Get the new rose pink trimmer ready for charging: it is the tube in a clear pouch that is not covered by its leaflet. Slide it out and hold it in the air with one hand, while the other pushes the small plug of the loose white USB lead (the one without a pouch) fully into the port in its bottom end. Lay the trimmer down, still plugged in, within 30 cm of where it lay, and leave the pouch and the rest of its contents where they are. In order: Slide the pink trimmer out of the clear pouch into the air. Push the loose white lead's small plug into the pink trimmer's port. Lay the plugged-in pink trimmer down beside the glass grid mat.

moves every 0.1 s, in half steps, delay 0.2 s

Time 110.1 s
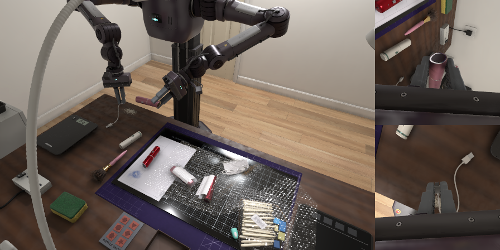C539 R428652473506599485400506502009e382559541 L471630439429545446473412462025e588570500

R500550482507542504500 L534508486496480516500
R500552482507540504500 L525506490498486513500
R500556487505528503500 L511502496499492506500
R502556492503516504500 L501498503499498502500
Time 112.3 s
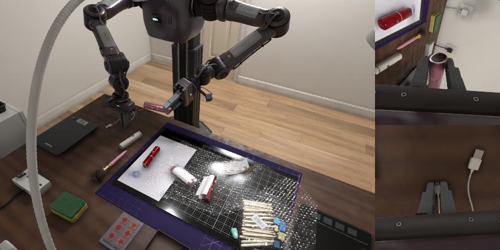C539 R429677467497600493410500544009e399577531 L481633435434533432494408461025e589570502

R500500504
R501500507501500498500
R502498510503500499500
R504498513505500498500
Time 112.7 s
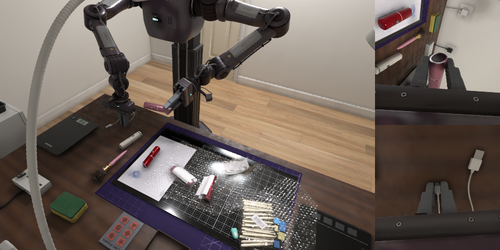C539 R429678467497600493410500544017e399577531 L481633435434533432494408461025e589570502

R508498515505500498500
R507498517506500496500
R507498517
R504498513504500497500
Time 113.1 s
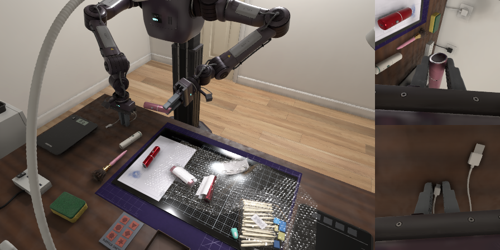C539 R430678469498600497410500544016e399578531 L481633435434533432494408461025e589570502

R504500511
hold
hold
hold
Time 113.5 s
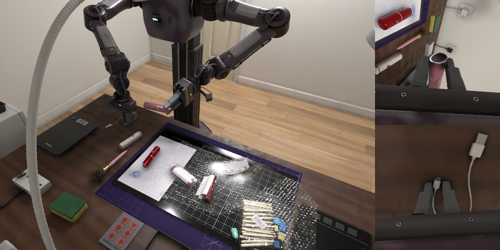C539 R431678472500600500410500544016e399578531 L481633435434533432494408461025e589570502

R500498504500506500500
R502498505500512500500
R506498505500520500500
R508498506500524500500
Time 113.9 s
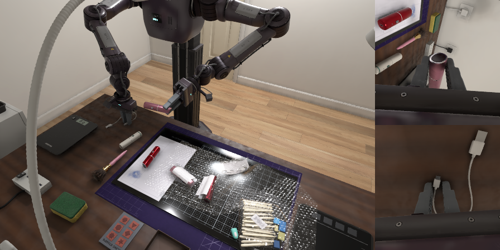C539 R431678472500600500412500548016e399578532 L481633435434533432494408461025e589571502

R507498508500526500500
R505498507500526500500
R505498507500522500500
R504498506500516500500
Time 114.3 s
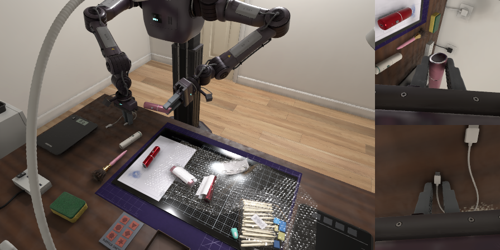C539 R433678473500600500424500564016e399580532 L481633435434533432494408461025e589570502

R503498504500508500500
hold
hold
R498498504
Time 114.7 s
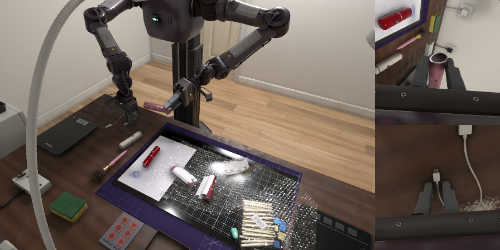C539 R434678473500600500429500570016e399580532 L481633435434533432494408461025e589570502

R498498504500500500492
hold
hold
hold
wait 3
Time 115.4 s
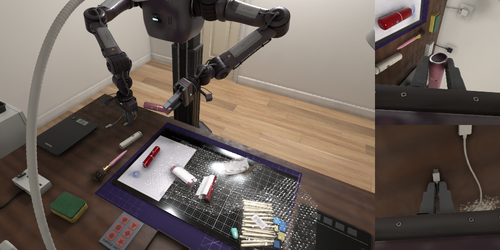C539 R434678473500600500429500570005e399580532 L481633435434533432494408461025e589571502

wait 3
R498498504
R496498503
R496498500
R496498498
R496500498
hold
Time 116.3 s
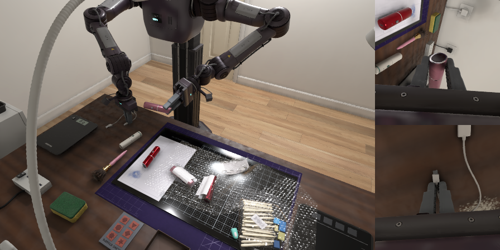C539 R433678473500600500429500570005e399580532 L481633435434533432494408461025e589570502

hold
R500498504
hold
R499498502500500500495
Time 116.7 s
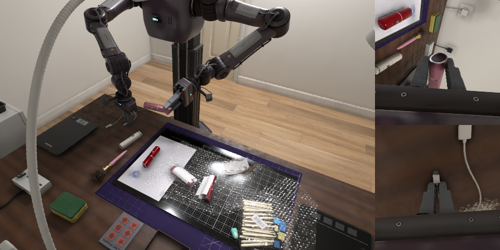C539 R433678472500600500429500570005e399580532 L481633435434533432494408461025e589570502

R499498502
hold
R500498504
hold
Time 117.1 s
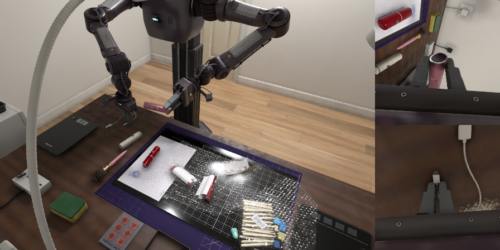C539 R433678472500600501429500570000e399580532 L481633435434533432494408461025e589570502

hold
hold
hold
R499486502
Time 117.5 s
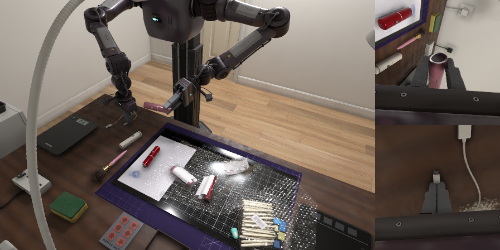C539 R433678473500600500429500570000e399580532 L481633435434533432494408461025e589570502

R498472504500498500500
R494456504497486501500e489464499
R488446505496472503500e487440500
R481448506496460504500
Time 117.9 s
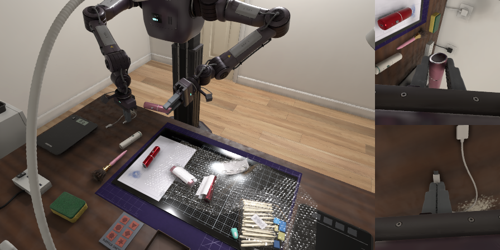C539 R432672473500600500425500567000e397576532 L481633435434533432494408461025e589570502

R479458507496450504500 L498498504
R477464506496446504500 L491498509
R476464504496444504500 L482500513
R476464504495444506500 L474502521
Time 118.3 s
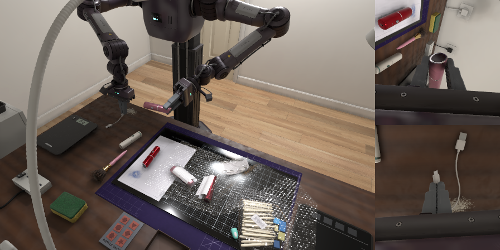C539 R428663473497600496407499536000e392565534 L480633436434533433494408461025e589570501

R479464503496446507500 L466504528
R479464501496446507500 L462504530
R480464499496446509500 L462506530
R480466499497446510500 L462504530e471516470
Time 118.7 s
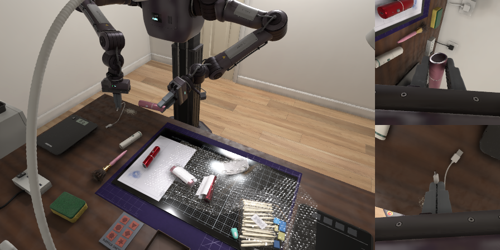C539 R424656473495599491400495499000e389559536 L474634440434533432494408461025e586572499

R483468498497446510500 L462504530
R483468498497446510500 L461504528
R482466495498446513500 L462506530
R485468495498446513500 L463504529
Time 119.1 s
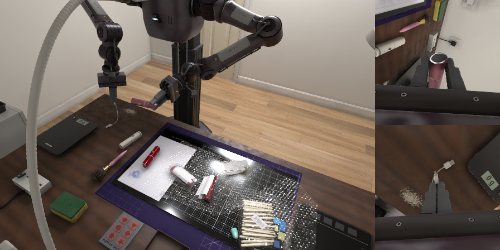C539 R419648472492599485412486454000e387549539 L464635446434533432494408461025e579577491

R486470493498446513500 L463504529
R486470493500446513500 L462504530
R486470493500446513500 L463504529
R495470488500446513500 L470502523
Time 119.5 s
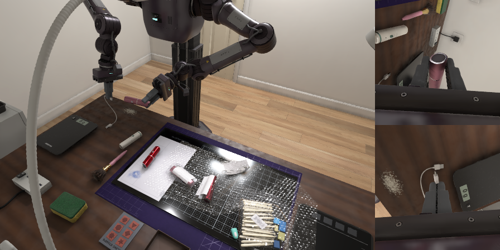C539 R416641470489597481440478423000e388542541 L456637452434533432494408461025e572583486

R503474486500450513500 L479502519
R520482488499468511500 L489500513e483502489
R532492489500486504500
R531498491499496502500 L499498502
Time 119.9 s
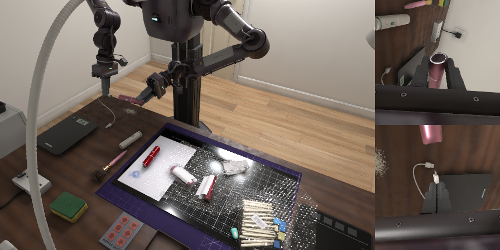C539 R417636467487596476472474408000e391537541 L451638455434533432494408461025e567586484

R522500496
R512500499
hold
R498498504
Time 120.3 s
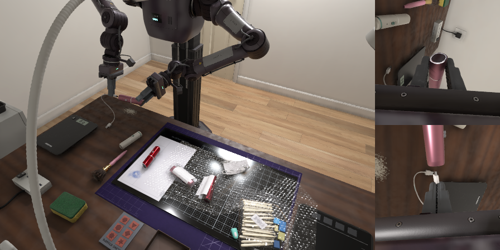C539 R422636465487596476474473407000e394537539 L451638455434533432494408461025e567585483

hold
hold
R488498505 L511496496
R475498510 L521496488
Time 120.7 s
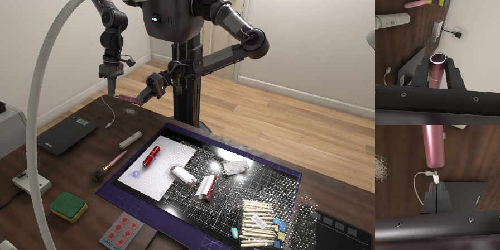C539 R422636465487596476474473407000e394537539 L451638455434533432494408461025e567585483

R464502518500512496500 L531494482
R461510523500526491500 L539490475
R480518521499540488500 L543490472
R503524517500550487500 L543492472
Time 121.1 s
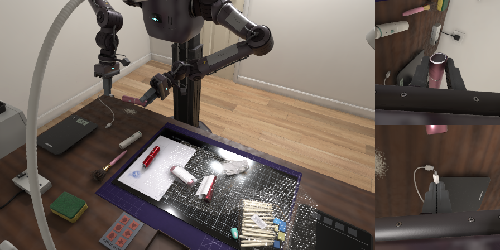C539 R415637468488597477465474410000e389538542 L458636451434533432494408461025e574581487

R512528515501554485500 L544492471
R516530513501556485500 L544490471
R513530513502556487500 L543490472
R516530513502556487500 L543490472
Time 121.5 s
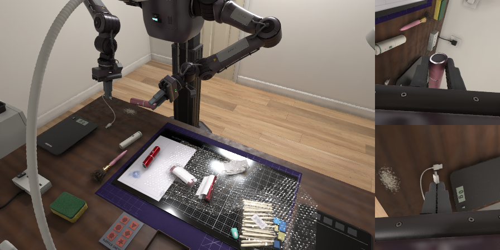C539 R417642470490598482434480428000e387543541 L467635445434533432494408461025e580577492

R517532511502556487500 L543490472
R518532509501556489500 L542492474
R518532509503556490500 L535492479
R520530505503556490500 L523494485
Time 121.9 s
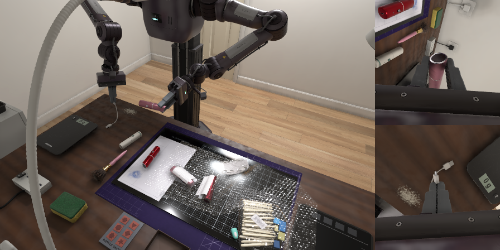C539 R421651473493599488406489468000e387554538 L478633437434533433494408461025e588571500

R518532505503556490500 L511496492
R520534505503556490500
R521534504504556493500e519534485
R521534502505558494500e528532480
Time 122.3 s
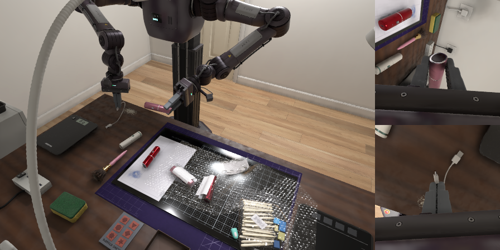C539 R424657473496600492400496506000e389560536 L481633435434533432494408461025e589570502

R522534500505558494500
R522536500504556496500 L500498504
R522544500504552496500
R521548499504544496500
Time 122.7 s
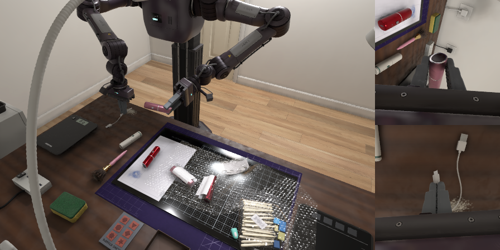C539 R430666473499600498415500552000e394570533 L481633435434533432494408461025e589570502

R511542501503526499500
R504532502500508500500
R499520502
R498508504
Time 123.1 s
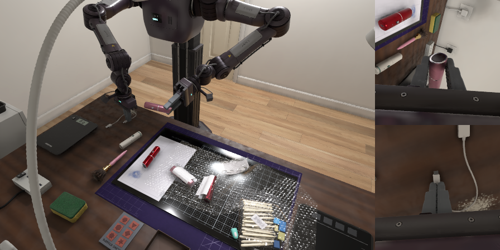C539 R433676472500600501428499570000e399577531 L481633435434533432494408461025e589570502

R498502504
hold
hold
hold
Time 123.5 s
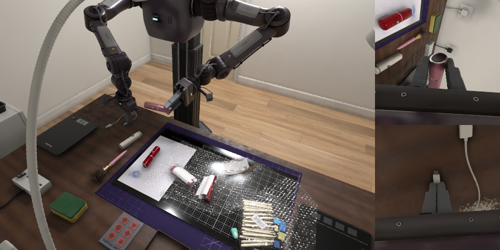C539 R433678473500600500428500569000e399578531 L481633435434533432494408461025e589570502

R501498503500502500517
R499500502
R499500502497500501500
hold
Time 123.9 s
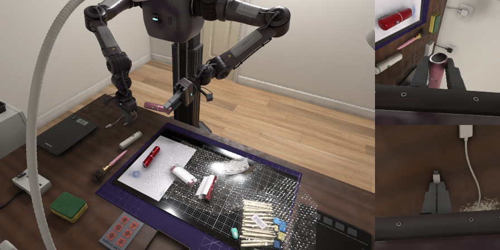C539 R433678472500600501429500570000e400578531 L481633435434533432494408461025e589570502

R500498504500500500500
hold
R497500501
R493500496
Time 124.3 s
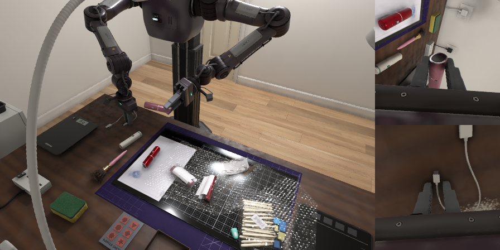C539 R433678472500600500428500570017e399578531 L481633435434533432494408461025e589570502

R493498496
R495498497
R496498500
hold
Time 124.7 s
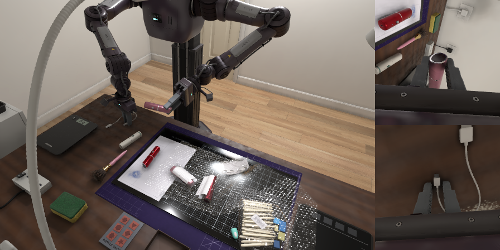C539 R432678471500600500428500570017e400578531 L481633435434533432494408461025e589570502

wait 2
R497500501500504500483
R497502501498506499500
R499500502498504499500
R499500502500502500500
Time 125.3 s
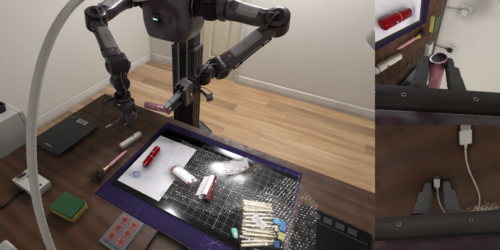C539 R431678471500600500429500571017e400579531 L481633435434533432494408461025e589570502

hold
hold
hold
hold
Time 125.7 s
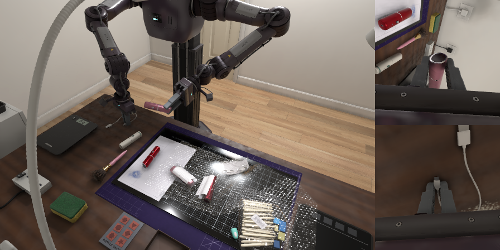C539 R431678471500600500431500572009e400579531 L481633435434533432494408461025e589570502

R501488503
R498474504498498499500
R493456505497486501500
R490444506496470503500
R485448508496458503500
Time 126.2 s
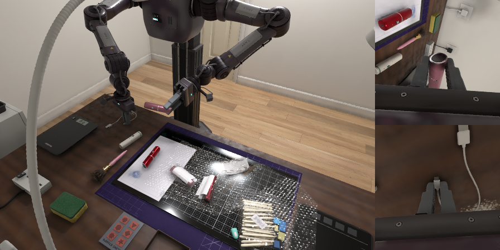C539 R431676471500600499430501572009e399577532 L481633435434533432494408461025e589570502

R480458508496448504500 L498498504
R479464505495444506500 L492500507
R482464504496446507500 L482502513
R482464504496446507500 L473504522
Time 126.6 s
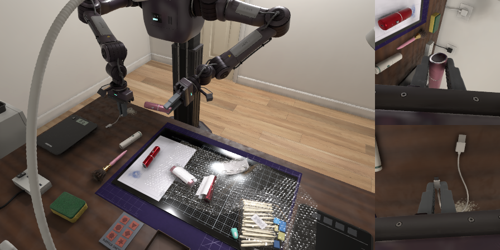C539 R428665472498600496412500547009e393569533 L481633435434533432494408461025e589570502

R482464504496444507500 L466504528
R483464503496444507500 L461504528
R484466501496444507500e496458507 L461504529
R485468499497446510500e498460508 L461504529
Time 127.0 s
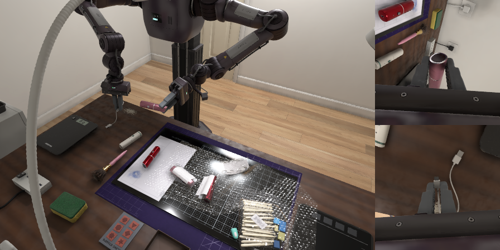C539 R424657472495600491400496506009e389561536 L475634439434533432494408461025e587572499

R486466497497446510500e499466506 L462506530499500502500e467518468
R486466497497444510500 L463506529
R486468497498444513500 L461502528
R486470497498446513500 L462506530
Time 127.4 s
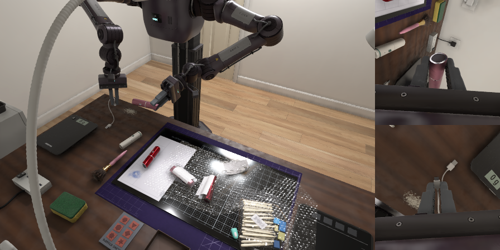C539 R421650471493599487407489464009e388552538 L467635445434533432494408461025e581576493

R488468496498446513500 L462504530
R490468493498446513500 L461504529
R491470491500446513500 L463504529
R496472489499446515500 L470502523
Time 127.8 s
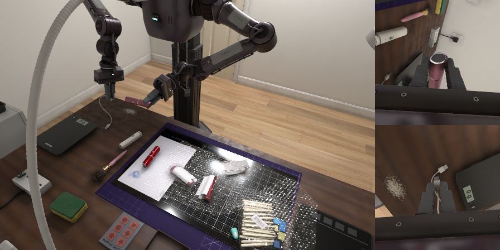C539 R418643470491598481432480430009e388544540 L458637450434533432494408461025e574581487

R508474488499450515500 L479502516
R523484489500468509500 L488500510
R535494488501486503500
R531498491
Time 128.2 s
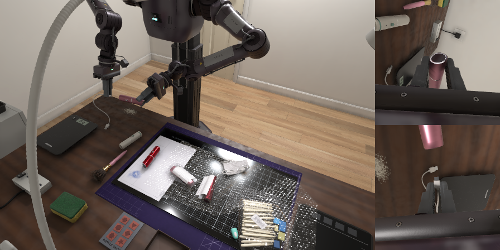C539 R417637467488597477468474409009e390538541 L451638455434533432494408461025e567586484

R522500496
R511500501
hold
R499498502
